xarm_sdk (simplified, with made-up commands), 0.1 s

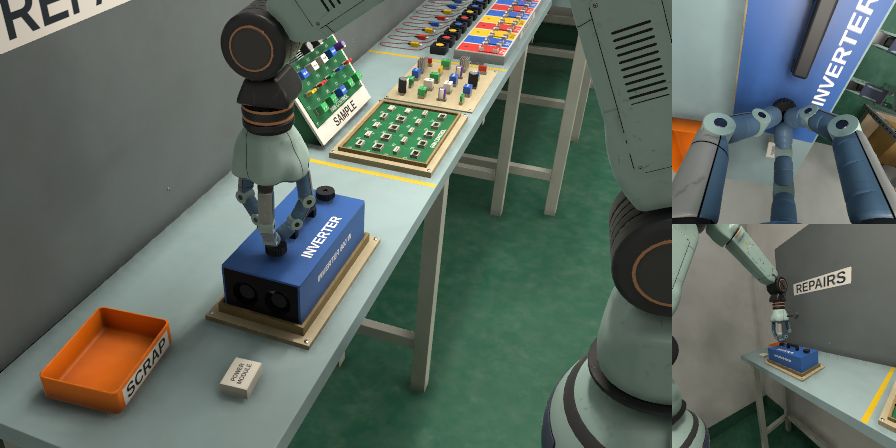R 407 44 116, 0 0 -100, -97 23 0, 4, tips 0 -11 144, 8 5 144, -8 4 144. Base. Camera 48 700 613, 32 -77 -54, -92 -39 0
arm.set_servo_cartesian([407.2, 44.1, 116.4, 179.9, -0.3, -103.0])
arm.set_gripper_position(22)
arm.move_thumb(0.0, -11.3, 144.5)
arm.move_index(7.6, 4.5, 143.7)
arm.move_middle(-8.4, 4.1, 143.7)
base.move(0.0, 0.0, 0.0)

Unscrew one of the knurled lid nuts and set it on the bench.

arm.set_servo_cartesian([407.7, 43.9, 118.8, 179.8, -0.2, -125.3])
arm.set_gripper_position(222)
arm.move_thumb(0.0, -26.3, 146.4)
arm.move_index(22.7, 13.2, 146.1)
arm.move_middle(-22.9, 13.1, 146.2)
base.move(-0.1, 0.0, 0.0)
